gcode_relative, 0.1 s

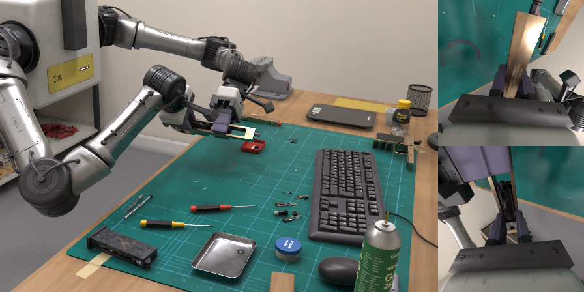R 445 -36 120, 0 70 -71, 2 -71 -70, 20. L 538 -22 103, 1 -71 -70, -1 -70 71, 22. Base. Camera 919 -1139 554, -30 87 -38, 94 34 5

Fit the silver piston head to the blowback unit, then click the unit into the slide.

T1 G91 G1 X0.2 Y0.2 Z0.5 A0.0 B0.4 C-0.5 S8.9
T2 G91 G1 X0.0 Y0.0 Z0.0 A0.0 B0.0 C0.0 S9.3
